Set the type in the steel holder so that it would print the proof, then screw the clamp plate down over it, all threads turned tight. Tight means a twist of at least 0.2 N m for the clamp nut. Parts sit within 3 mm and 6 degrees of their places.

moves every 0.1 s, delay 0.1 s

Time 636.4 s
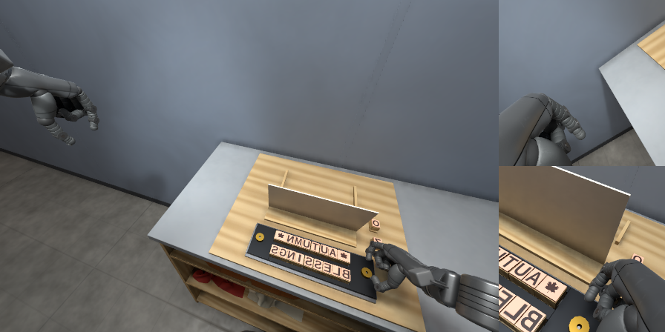C543 R578640302459591506516500599023t517520606i517573608m506544574r490540566l479539559e638558222 L412557338500600500472500404026t515481624i515425625m506456575r490460566l478461560e366545257 E507542

Rt500500501i500501501
Rt501497507i499506508
Rt501487515i498517516
Rt500476516i499526514
Rt499473509i500521507
Rt500482502
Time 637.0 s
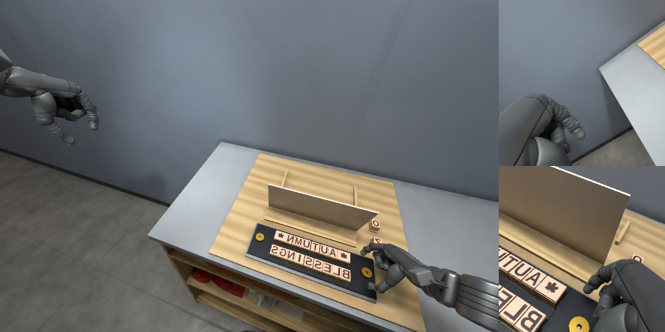C543 R578640302459591506516500599055t518501624i514598625m506544574r490540566l479539559e638558222 L412557338500600500472500404026t515481624i515425625m506456575r490460566l478461560e366545257 E507542

Rt498493499i500505499
Rt498497499i500503499
hold
hold
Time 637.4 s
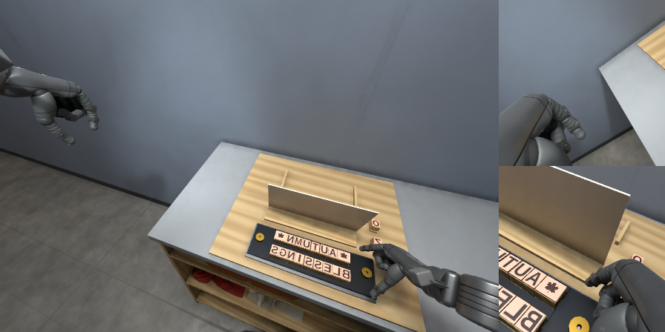C543 R578640302459591506516500599071t516489623i515605624m506544574r490540566l479539559e638558222 L412557338500600500472500404026t515481624i515425625m506456575r490460566l478461560e366545257 E507542

R500499501500496498500t499508501i500496501 L511499499500498500500t500499500
R500499501499491494500t500511502i500490502 L523499497500497501500t500491499i501509499m500500499r500500499l501500499
R499498502499484490500t500513501i500488501 L538499496500495502500t500497500i500502500r500501500l501500500
R499498502500479487500t500512500i500487500 L549500496500493502500t500492499i500507499r500500499l500500499
